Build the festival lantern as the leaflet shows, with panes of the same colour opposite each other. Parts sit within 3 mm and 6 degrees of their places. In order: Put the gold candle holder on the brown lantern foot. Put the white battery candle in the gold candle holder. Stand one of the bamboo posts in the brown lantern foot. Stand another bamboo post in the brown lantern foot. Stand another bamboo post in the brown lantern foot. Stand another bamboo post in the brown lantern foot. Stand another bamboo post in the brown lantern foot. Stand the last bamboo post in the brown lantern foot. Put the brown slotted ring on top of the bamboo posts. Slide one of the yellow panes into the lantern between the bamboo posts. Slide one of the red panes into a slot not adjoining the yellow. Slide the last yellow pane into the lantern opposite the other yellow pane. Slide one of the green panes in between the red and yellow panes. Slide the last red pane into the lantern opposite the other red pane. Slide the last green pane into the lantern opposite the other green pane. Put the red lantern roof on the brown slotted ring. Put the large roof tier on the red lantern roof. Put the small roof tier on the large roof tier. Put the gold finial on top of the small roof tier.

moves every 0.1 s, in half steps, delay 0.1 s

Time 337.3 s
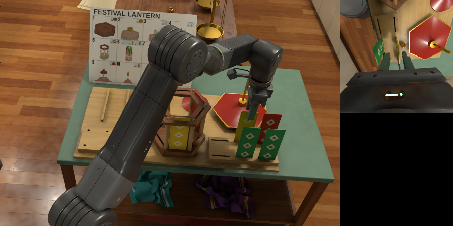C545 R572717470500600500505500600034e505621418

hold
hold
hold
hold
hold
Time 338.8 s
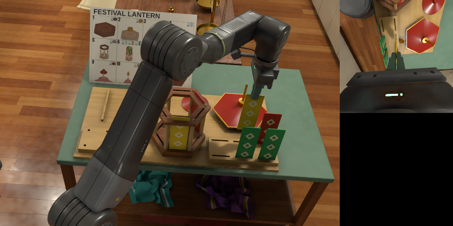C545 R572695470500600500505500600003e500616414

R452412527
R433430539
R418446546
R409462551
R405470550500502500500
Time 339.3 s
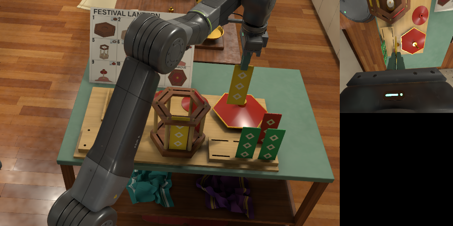C545 R558674479500600500505500600003e491611413

R404474545
R401474540
R399478531
R401484521
R416498513
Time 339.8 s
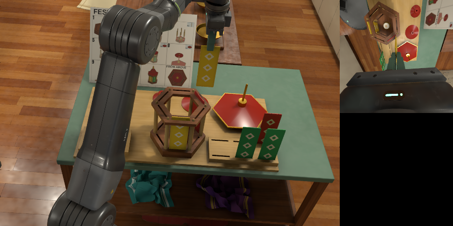C545 R532667490501600500505500600003e479607414

R434512507
R457524503
R476528500
R490524498
R497514497
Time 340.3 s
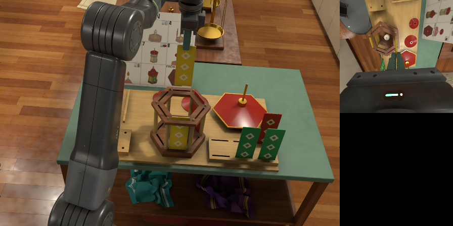C545 R516671493500600500505500600003e472605412

R500506497
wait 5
R500498497
hold
hold
R500504497
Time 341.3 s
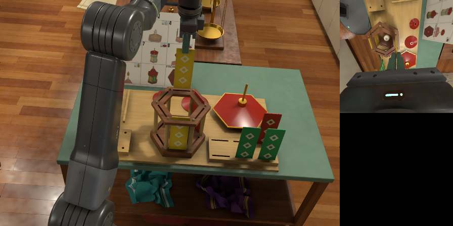C545 R516673493500600500505500600003e472605412

R500512497500498500500
R500520497
R499522499
R499514499
hold
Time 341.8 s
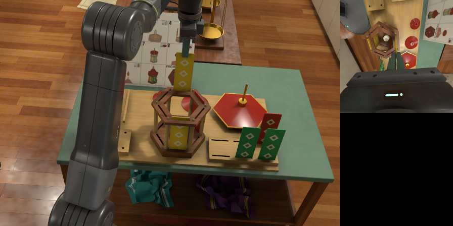C545 R516677493500600500505500600003e472605412

hold
hold
R500508497
R500522497
R500540497
R499554499
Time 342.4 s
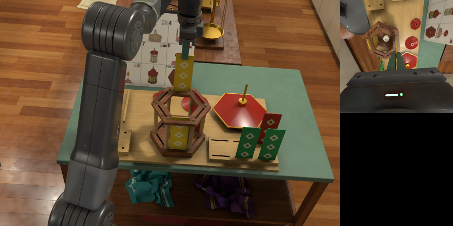C545 R516680492500600500505500600003e472605413

R499566499
R497572497
R499572496
R500570497
R500564497
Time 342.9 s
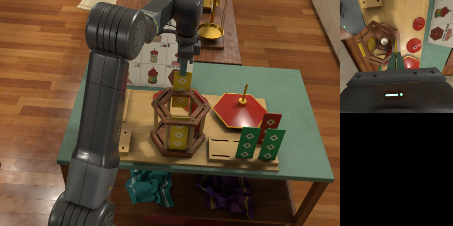C545 R516697492500600500505500600003e473607416

R499554499
R499542499
R499532499
R500520497
R500512497
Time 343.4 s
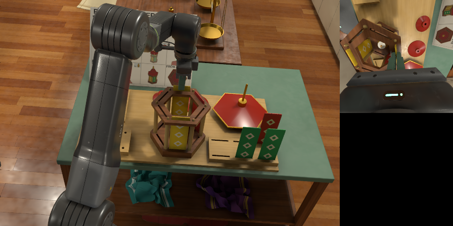C545 R516711492500600500505500600003e475611421

R500506497
hold
hold
R499500499500500500517
hold
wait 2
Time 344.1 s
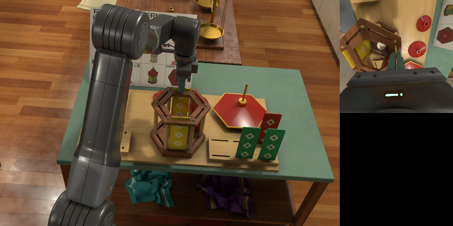C545 R516713492500600500505500600003e475611421

hold
hold
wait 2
R500486497
R502474496500500500514
R509456495
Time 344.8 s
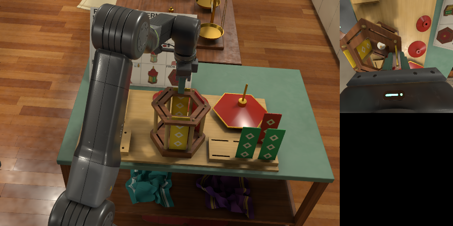C545 R516711492500600500505500600020e475610420

R517446493
R536446484
R557458474
R576478465
R586494455
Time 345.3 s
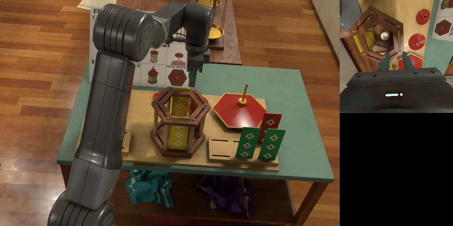C545 R526700488500600500505500600034e477608417

R592506445
R591510437
R588512430
R584512426
R580514424
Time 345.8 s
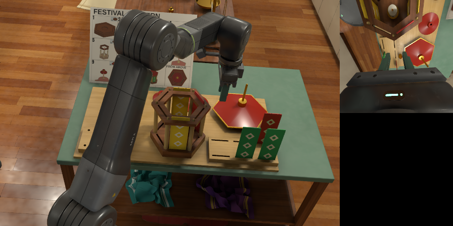C545 R550702473500600500504500600034e488609412

R577516424
R569520428
R562524437
R544526456
R526528472
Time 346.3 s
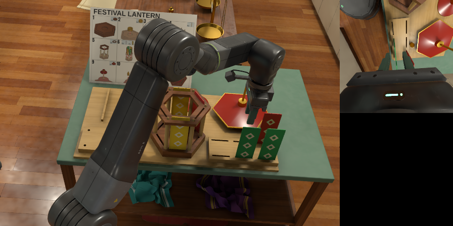C545 R569708455500600500505500600034e498611407

R511520485
R503512495
hold
R497502500
hold
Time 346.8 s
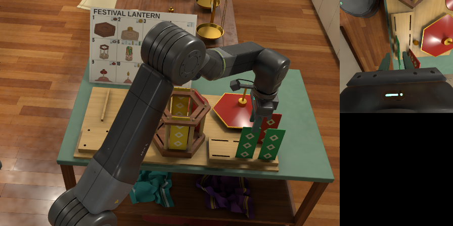C545 R572712452500600500505500600034e501613407

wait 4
R497498500
hold
hold
hold
R496510498
R496522498
R497526500
R500524500500500500466
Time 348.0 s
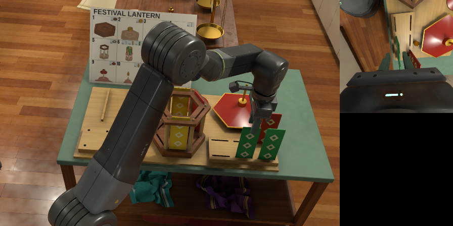C545 R571715452500600500505500600034e502614408

R499516499
R499508499
hold
hold
hold
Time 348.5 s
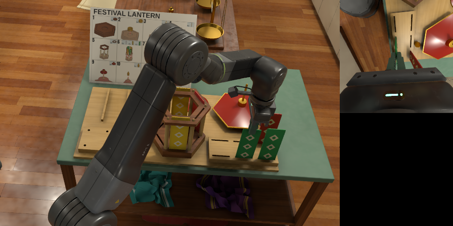C545 R571719452500600500505500600003e503615409

hold
hold
R497488500
R497476500
R497460500
R497450500500498500500
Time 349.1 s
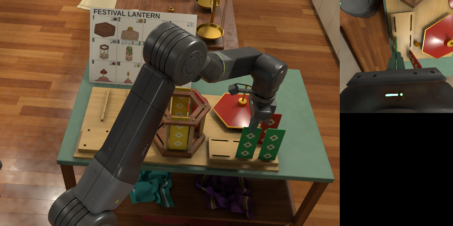C545 R571715452500600500505500600003e502614408

R490448501500494500500
R481448503500490500500
R473448508500482500500
R465452512500474500500
R460452512500468500500
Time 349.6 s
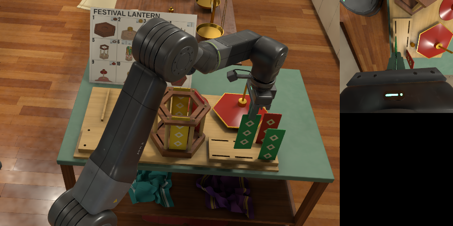C545 R567702454500600500494500600003e497609405

R455452513500464500500
R451448514500462500500
R447444515500462500500
R444442515500462500500
R444442518500462500500
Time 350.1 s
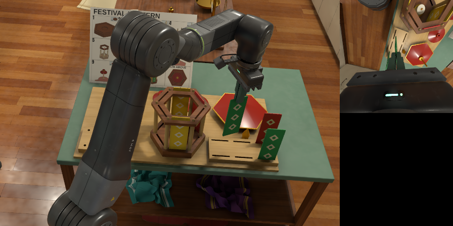C545 R555688458500600500461500592003e488604401

R444444518500462500500
R445444517499462501500
R447446515500462503500
R450450515501464501500
R455460513500464500500
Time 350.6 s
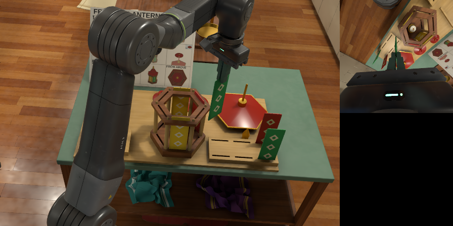C545 R541674463500600500431500573003e478600397

R461470510500466500500
R467484508500474500500
R471498507500484500500
R477510504500492500500
R484516503
